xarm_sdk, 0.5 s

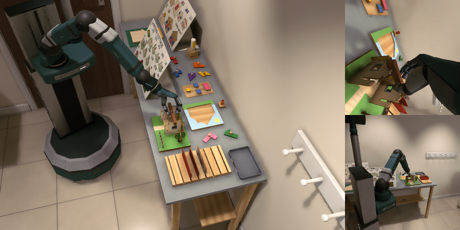R 683 334 905, 55 -19 -81, 42 90 7, 28, tips 15 25 125, 22 68 125, 4 68 125. Base. Camera 1479 -298 2072, -51 40 -76, 61 79 1
arm.set_servo_cartesian([683.0, 333.8, 905.0, 174.9, 35.4, 152.0])
arm.set_gripper_position(244)
arm.move_thumb(15.0, 25.3, 124.6)
arm.move_index(21.8, 68.0, 125.4)
arm.move_middle(4.3, 67.6, 125.3)
base.move(0.0, 0.0, 0.0)

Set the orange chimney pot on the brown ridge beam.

arm.set_servo_cartesian([678.4, 344.2, 926.7, 174.6, 34.3, 151.8])
arm.set_gripper_position(238)
arm.move_thumb(15.1, 25.9, 124.6)
arm.move_index(20.8, 67.7, 125.1)
arm.move_middle(4.4, 68.3, 124.8)
base.move(0.1, 0.0, 0.0)
